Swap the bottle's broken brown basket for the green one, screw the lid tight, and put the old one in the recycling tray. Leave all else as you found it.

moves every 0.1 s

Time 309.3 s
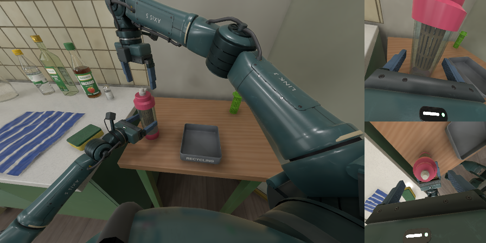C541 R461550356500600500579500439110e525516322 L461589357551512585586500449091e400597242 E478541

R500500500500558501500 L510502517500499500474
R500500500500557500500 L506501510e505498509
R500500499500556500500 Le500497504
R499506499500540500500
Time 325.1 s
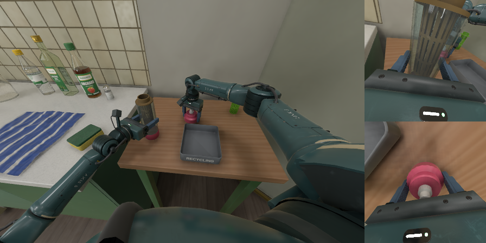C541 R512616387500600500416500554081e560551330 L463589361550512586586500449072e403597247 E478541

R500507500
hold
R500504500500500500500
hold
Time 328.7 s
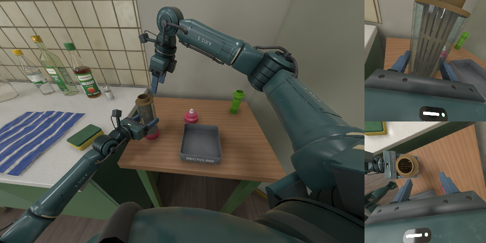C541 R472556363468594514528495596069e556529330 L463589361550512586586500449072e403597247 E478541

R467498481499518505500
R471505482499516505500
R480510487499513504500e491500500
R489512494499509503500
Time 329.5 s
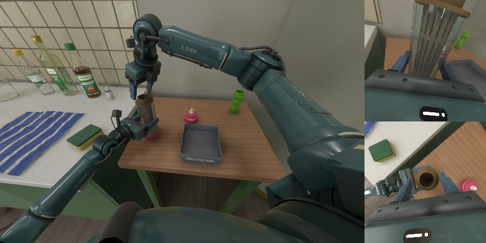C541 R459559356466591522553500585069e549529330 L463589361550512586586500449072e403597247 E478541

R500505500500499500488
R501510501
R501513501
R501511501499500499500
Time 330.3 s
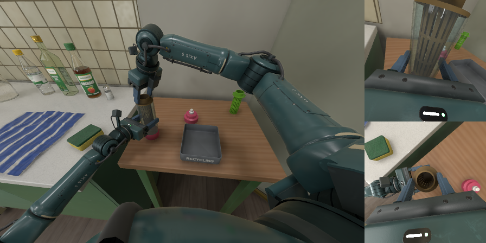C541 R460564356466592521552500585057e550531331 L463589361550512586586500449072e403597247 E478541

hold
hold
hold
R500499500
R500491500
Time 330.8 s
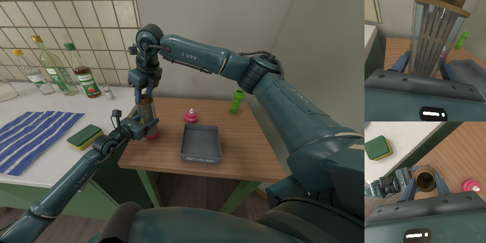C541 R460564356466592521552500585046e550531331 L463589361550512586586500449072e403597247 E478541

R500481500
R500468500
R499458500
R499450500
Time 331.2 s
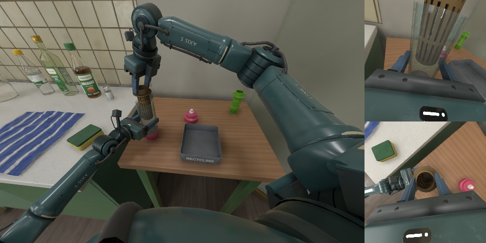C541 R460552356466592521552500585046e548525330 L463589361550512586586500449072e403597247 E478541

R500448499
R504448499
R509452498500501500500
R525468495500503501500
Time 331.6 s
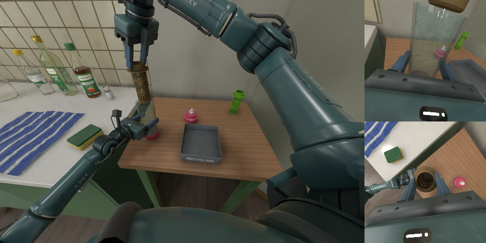C541 R461530356466592521553500585046e544514326 L463589361550512586586500449072e403597247 E478541

R541486492500505501500
R551500491500505500500
R552508490500505500500
R549516490500505500500
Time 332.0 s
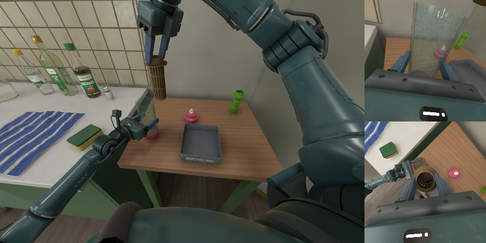C541 R480528352467591524558500581046e562516326 L463589361550512586586500449072e403597247 E478541

R548521490500505500500
R546526491499505499500
R544530491499505499500
R540535492499504499500
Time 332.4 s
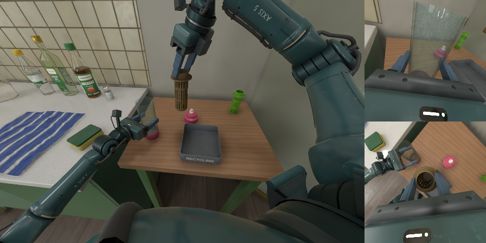C541 R500538348469592526564500577046e582524322 L463589361550512586586500449072e403597247 E478541

R536538493500504500500
R531542494500505500500e538519480
R527545495500505500500
R522547496499505499500
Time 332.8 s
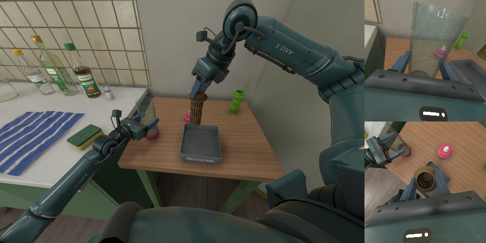C541 R512553345471591528569500573046e598533314 L463589361550512586586500449072e403597247 E478541

R517549497499505499500
R511547498500504500500
R507542498500503500500
R504531499500503500500
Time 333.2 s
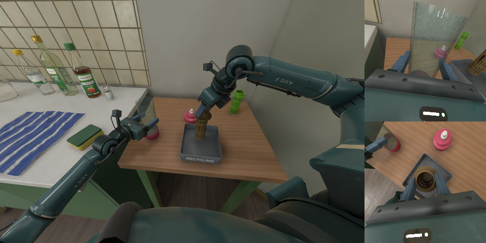C541 R519575344473592529574500568046e605539309 L463589361550512586586500449072e403597247 E478541

R502521500
R501515500
R500512500
R500507500
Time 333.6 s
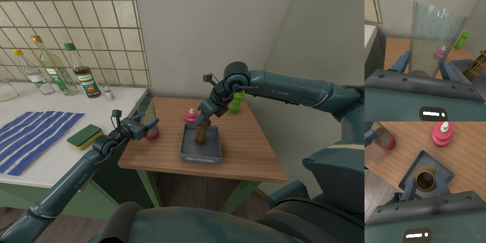C541 R519583344473592530575500567046e606542308 L463589361550512586586500449072e403597247 E478541

hold
hold
R500500500500500500500
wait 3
R500500500500500500512
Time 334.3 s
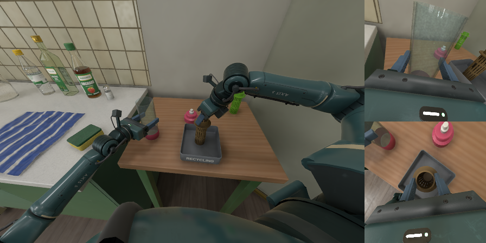C541 R519583344473591530575500567046e606542308 L463589361550512586586500449072e403597247 E478541

hold
hold
hold
R500499500500500500514
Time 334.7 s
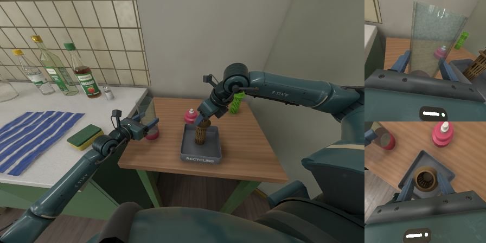C541 R519583344473591530575500567058e606542308 L463589361550512586586500449072e403597247 E478541

R500493501
R501484502499501500500
R508473508500503500500
R516465517501505500500
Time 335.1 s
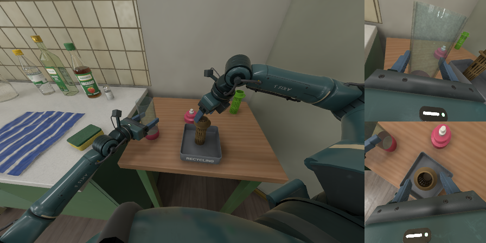C541 R520578345474592530575500566072e606540308 L463589361550512586586500449072e403597247 E478541

R526467527501506500500
R533474534500507501500
R537482538501507501500
R538486539501507500500
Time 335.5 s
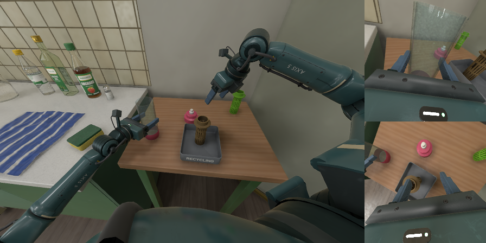C541 R531566357475591533581500559072e609538305 L463589361550512586586500449072e403597247 E478541

R539491540501507500500
R540494541502507500500
R540498541502507500500
R540500541501507500500e498496501
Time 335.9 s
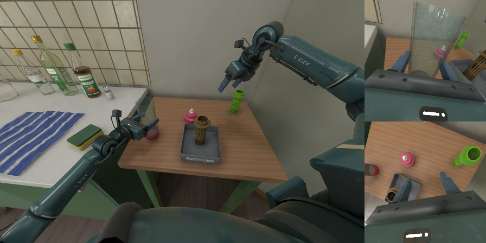C541 R550562376479590538587500549072e609539304 L463589361550512586586500449072e403597247 E478541

R540503541501507500500e497496503
R540505541502507500500e495500506
R539510540502507500500
R537514540502507500500
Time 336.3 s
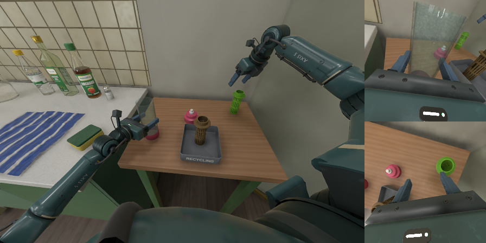C541 R566564393482590541592500540072e607538306 L463590361550512586586500449072e403597247 E478541

R534520536501507500500
R530526531501507500500
R521527522502506500500
R511523512502504500500
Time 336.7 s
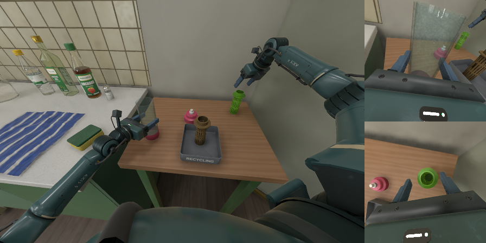C541 R579574406486589543595500531072e603541310 L463590361550512586586500449072e403597247 E478541

R503514505
hold
R499501500
hold
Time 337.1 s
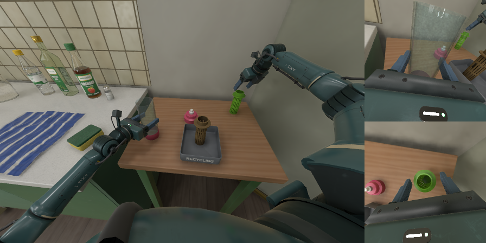C541 R580578407486589544595500530072e603542311 L463590361550512586586500449072e403597247 E478541

R500500500500500500490
R498504498
R495509496
R496514496
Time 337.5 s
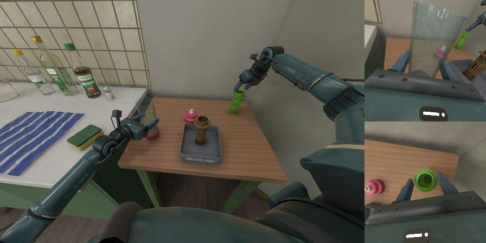C541 R579579407486589544595500530062e604542310 L463590361550512586586500449072e403597247 E478541

R498515498
R500511499
R500504500
hold
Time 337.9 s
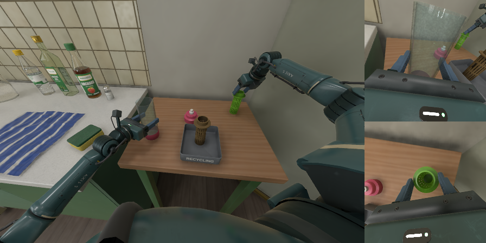C541 R579584406486589544595500530062e604543309 L463590361550512586586500449072e403597247 E478541

R500499500500500500482
hold
R500500500
hold
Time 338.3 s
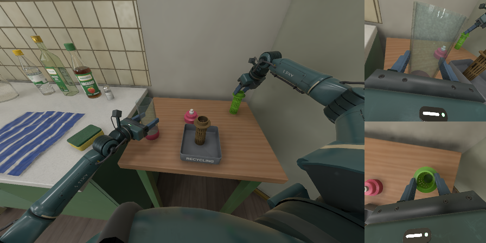C541 R579584406486589544595500530046e604543309 L463590361550512586586500449072e403597247 E478541

R500500500
R500493500
R499483500500499500500
R496468499500497501500
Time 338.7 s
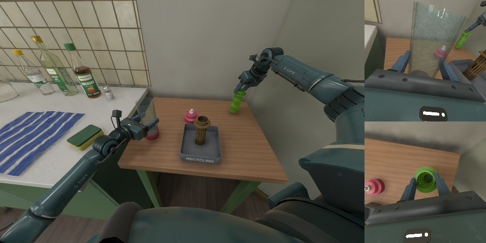C541 R578579406486589544595500531046e604543309 L463590361550512586586500449072e403597247 E478541

R492456497500495501500
R486450494500494500500
R480449492500493500500
R474452490500492500500
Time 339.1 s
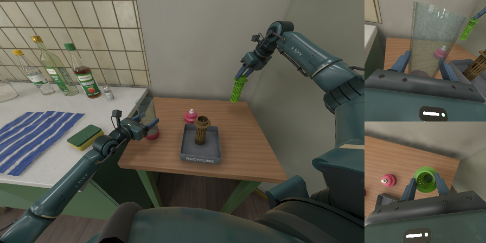C541 R572558403481588543592500540046e602537312 L463590361550512586586500449072e403597247 E478541

R468455488500492500500e490482506
R463460485500493500500
R460463484500493500500
R457468483500493500500
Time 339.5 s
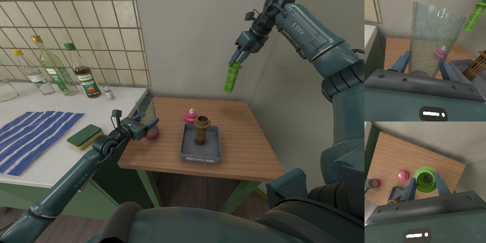C541 R556541397477588541587500549046e597530315 L463589361550512586586500449072e403597247 E478541

R455471482500493500500
R453474481500493500500
R452477480499492500500
R451480480499492500500
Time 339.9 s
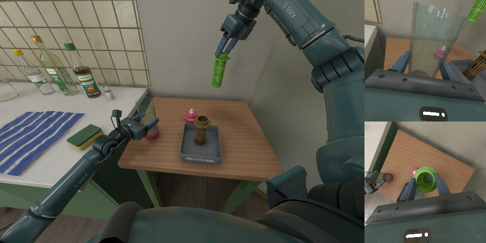C541 R539532390474589538582500557046e590525318 L463589361550512586586500449072e403597247 E478541

R450482480500493501500
R449484479500493501500
R450486479500493500500
R449488479500492500500
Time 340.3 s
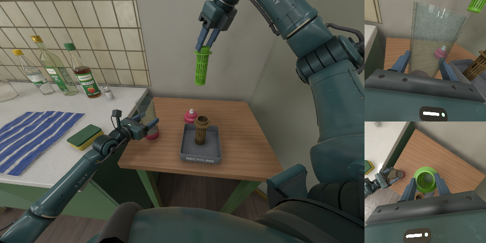C541 R518525381470589535576500566046e580521322 L463589361550512586586500449072e403597247 E478541

R448490479500492500500
R448493479500493500500
R448494478500493500500
R448496478500493501500
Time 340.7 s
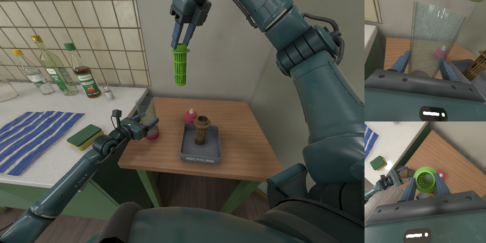C541 R493521370466589531567500574046e568517325 L463589361550512586586500449072e403597247 E478541

R447499478500493501500e469491503
R448503479500492500500
R448505478500492500500
R451510479500493500500
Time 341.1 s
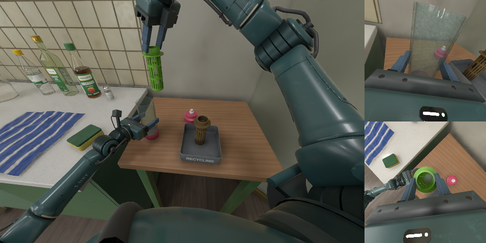C541 R471523361462589527558500581046e554514326 L463590361550512586586500449072e403597247 E478541

R456516482500494500500
R468519487500495501500
R481518492500496501500
R492511496
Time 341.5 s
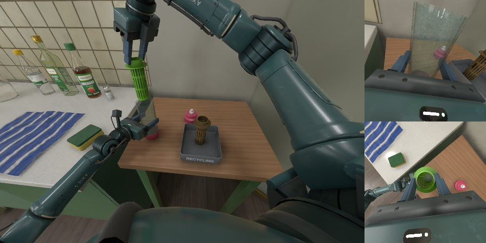C541 R460529356461589525553500585046e546517327 L463590361550512586586500449072e403597247 E478541

R498504499500499500500
hold
hold
R501509500
R502519500
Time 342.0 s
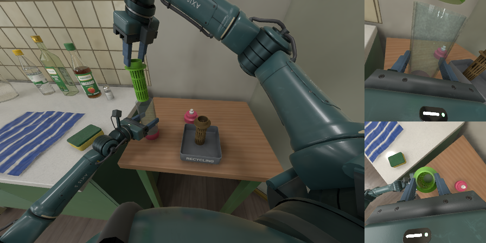C541 R459532356460589524553500585046e546518328 L463590361550512586586500449072e403597247 E478541

R502531501
R501539501
R500544501
R500544500
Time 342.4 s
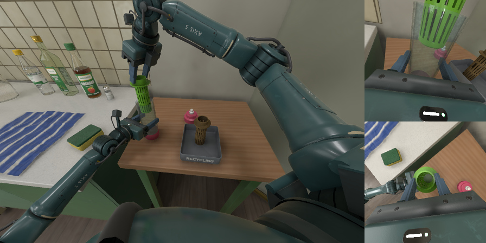C541 R460547356460589524553500585046e550526330 L463590361550512586586500449072e403597247 E478541

R500538500
R500530500
R500521500
R500514499
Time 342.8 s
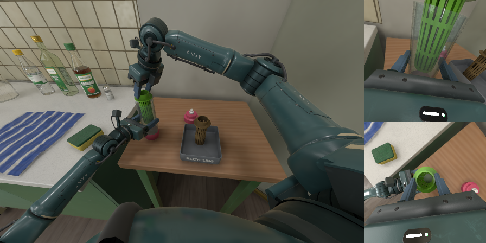C541 R460560356460589524553501585046e553533331 L463590361550512586586500449072e403597247 E478541

R500511500
R500510500
hold
R500502500
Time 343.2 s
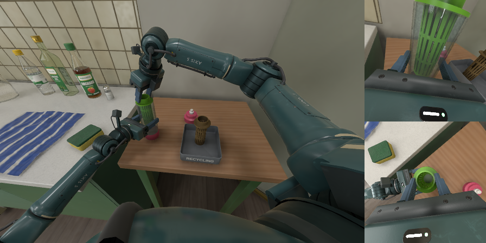C541 R460564356460588524553500585046e553535331 L463590361550512586586500449072e403597247 E478541

hold
hold
R500502500500500500512
hold
hold
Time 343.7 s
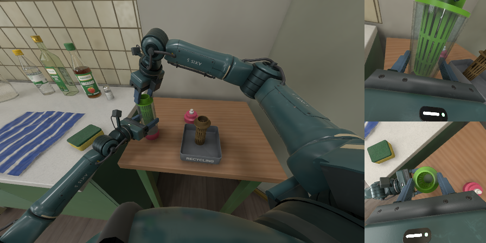C541 R460564356460588524553500585058e553535331 L463590361550512586586500449072e403597247 E478541

hold
R500494500500499500540
R501485501500499499540
R505480503500495498540
